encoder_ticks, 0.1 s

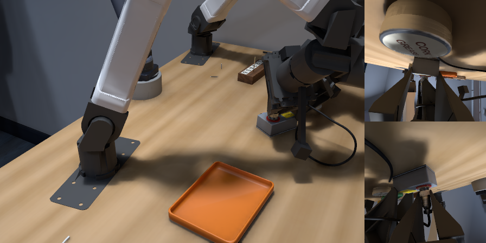R joints 22 23 99 68 41 -104, 329 -81 49, -40 65 -65, -85 -52 1, 17. L joints 34 44 72 70 37 -100, 358 -35 32, -50 -62 -61, 76 -65 4, 44. Camera 374 -735 409, -29 80 -52, 94 34 0
2303,2315,3177,2826,2519,869,17,2438,2544,2870,2846,2474,906,44

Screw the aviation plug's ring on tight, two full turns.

2300,2254,3258,2705,2509,996,7,2437,2544,2870,2846,2475,906,34
